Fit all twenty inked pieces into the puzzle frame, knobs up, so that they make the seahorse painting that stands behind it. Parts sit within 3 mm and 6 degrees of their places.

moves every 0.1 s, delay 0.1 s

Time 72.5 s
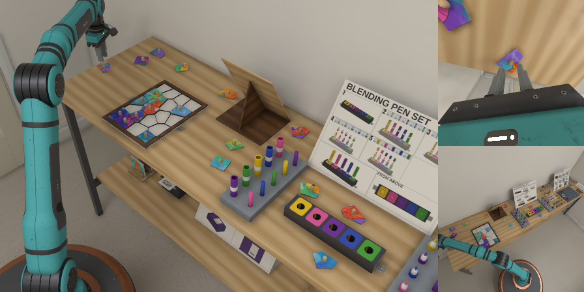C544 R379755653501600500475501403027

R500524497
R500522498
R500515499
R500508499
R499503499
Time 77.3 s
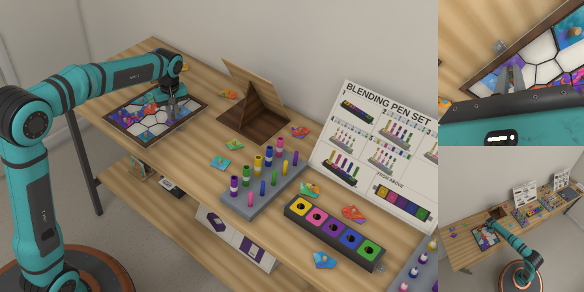C544 R456762567500600500408500461011

R500499499
hold
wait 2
R500488498
R503478495
R512471483
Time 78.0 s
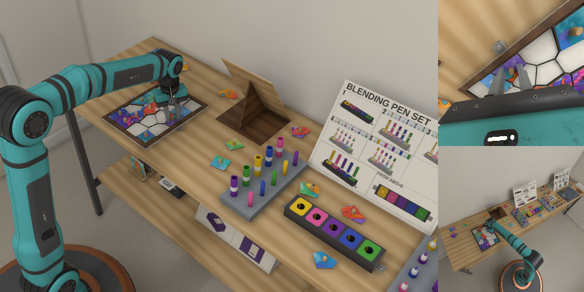C544 R456762567500600500408500461027

R523474470
R533481459500501500500
R538489453500502500500
R540495450500503500500
R541498449
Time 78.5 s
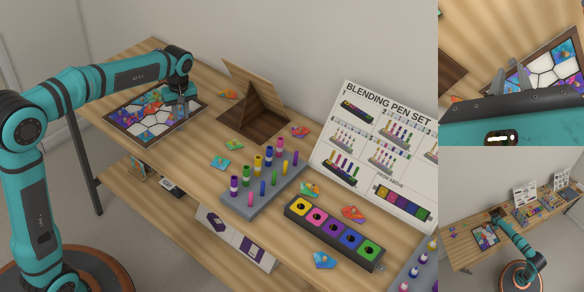C544 R466753554500600500408500462027

R541499449500502499500
R541499450500502499500
R541499449499503499500
R540499450
R538499453499502500500
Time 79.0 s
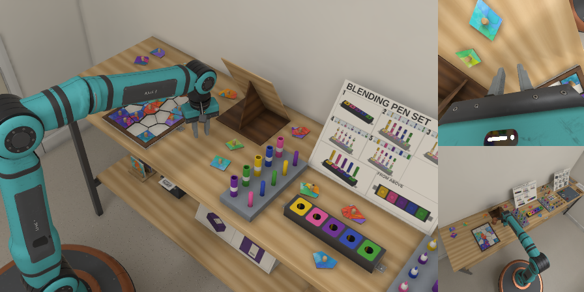C544 R484752532500600501406500465027

R533500459
R523503470
R514507482
R505506492
R502503497500501499500
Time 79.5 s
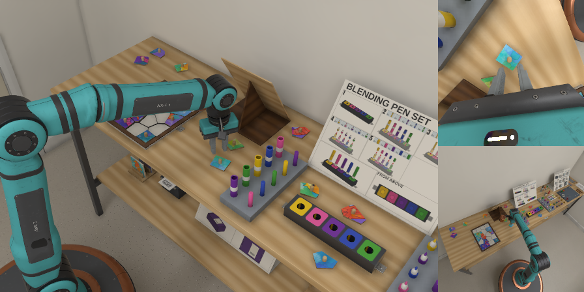C544 R498754515499600500406500467027

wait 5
R499499500
hold
hold
hold
R499509500
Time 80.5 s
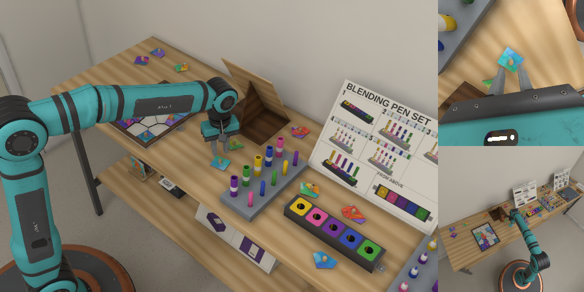C544 R498755515500600500405500468027

R499518500
R499525500
R499522500
R499515499
R499508499
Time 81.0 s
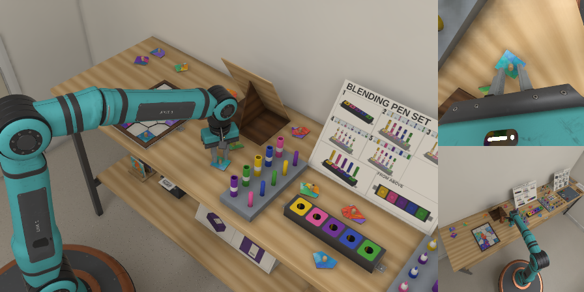C544 R498763515500600500405500468027

R499503499
hold
hold
R500498499500500500473
hold
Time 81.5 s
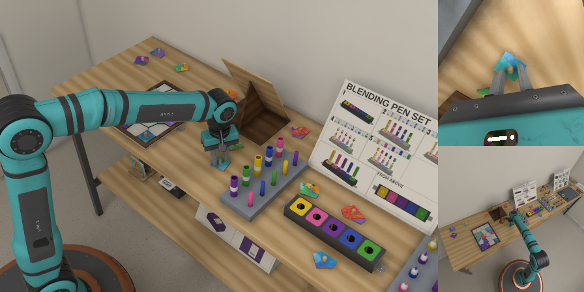C544 R498765515500600500405500468027

hold
R499499500
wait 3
R499489500
R497478502
R489470513
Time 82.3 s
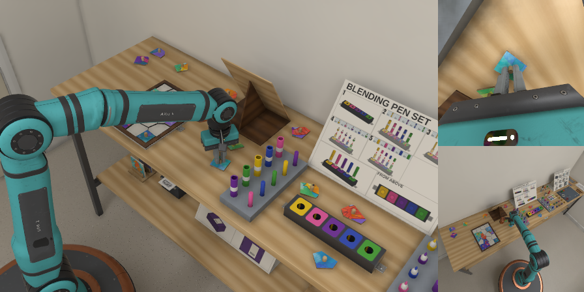C544 R498764515500600500405500468011

R479470526500501500500
R470477539500502500500
R466484545500504500500
R464492549500505500500
R465496551500506500500
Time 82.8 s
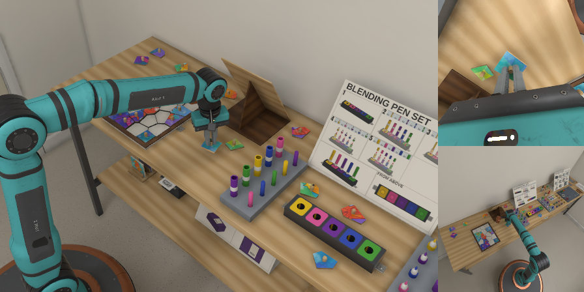C544 R491754525500600500405500469011

R469499554501505501500
R474499556501505501500
R479499558501505501500
R483499559501505500500
R488499560501505500500
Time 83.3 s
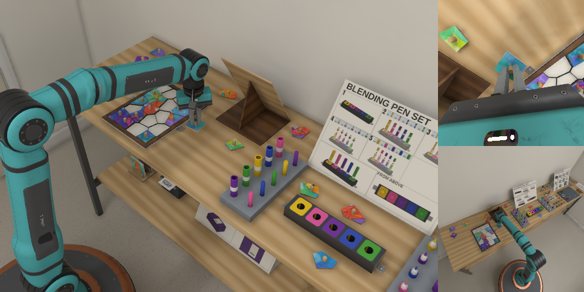C544 R476753552500600499402500478011

R491499561501505500500
R494499560501505500500
R495501557501505500500
R496505546501504500500
R497511534500503500500
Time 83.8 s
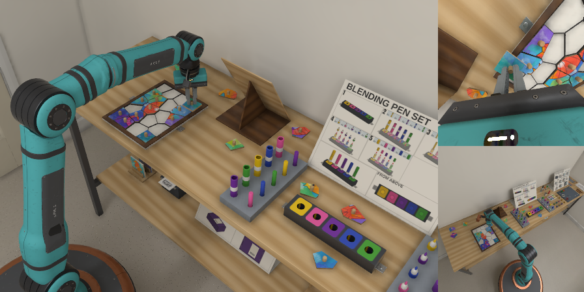C544 R473753579500600500401500486011

R498514518
R499515507
R499510500
hold
hold
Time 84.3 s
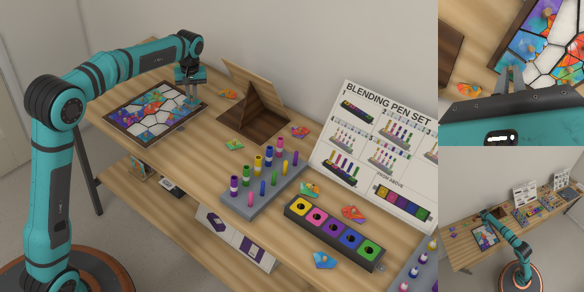C544 R472758589500600500401500489011

hold
R500499499
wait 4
R500502498
R500506498
R500508498
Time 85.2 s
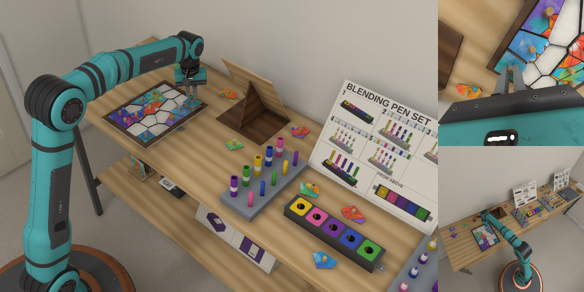C544 R472760589500600500401500488011

R499507499
R499504499
R499502499501500500516
R500500499
hold
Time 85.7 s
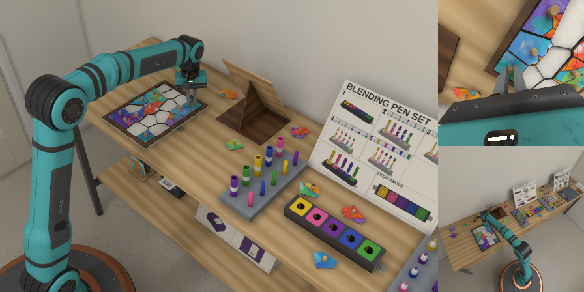C544 R472763589500600500401500488023

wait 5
R498498499
hold
hold
hold
R499487500
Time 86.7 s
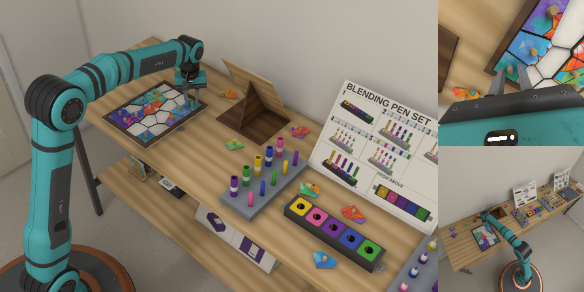C544 R472763589500600500401500488027

R496477504
R487470517
R476474532500499500500
R467482545
R462490551500497500500
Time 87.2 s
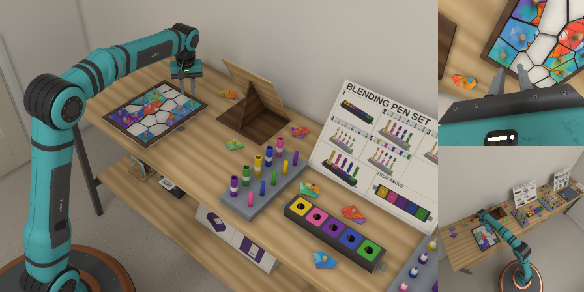C544 R467754596500600500401500488027

R460494552500497500500
R460498553500497500500
R460498553500497500500
R460499553501497500500
R460498553501497500500
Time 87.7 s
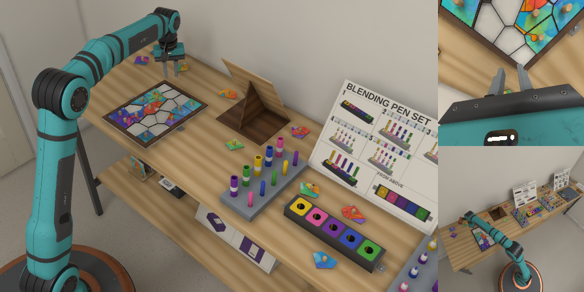C544 R450753620500600500401500484027

R460498553501497500500
R460499554500497500500
R460499553500497501500
R460498553500497501500
R461498552501497500500
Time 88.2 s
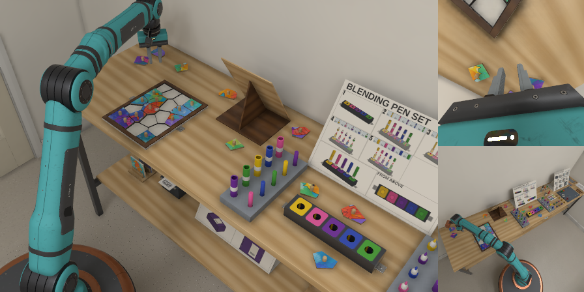C544 R432752645500600499402500479027

R463498549501497500500
R467499543501497500500
R476503531
R485506519
R493505507
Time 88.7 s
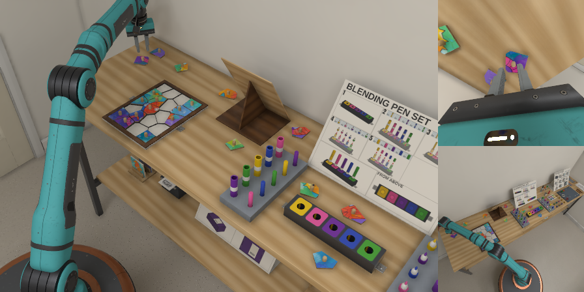C544 R418753665500600500403500475027

hold
R499499499
hold
hold
hold
R500508498
